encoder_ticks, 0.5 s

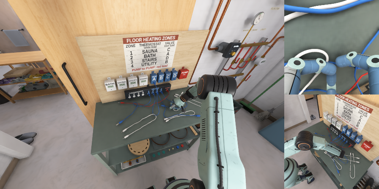R joints 34 49 82 42 49 -116, 532 -241 3, 27 35 -90, 55 71 45, 7, tips 0 0 125, 16 7 132, -15 8 132. Torso joints 277. Base. Camera 53 186 685, 72 -21 -66, -29 -96 0
2433,2600,2986,2530,2610,728,7,0,0,125,16,7,132,-15,8,132,277,0,0,2048

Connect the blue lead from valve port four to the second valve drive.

2434,2602,2982,2528,2612,729,35,0,-33,135,20,11,132,-19,11,133,277,0,0,2048
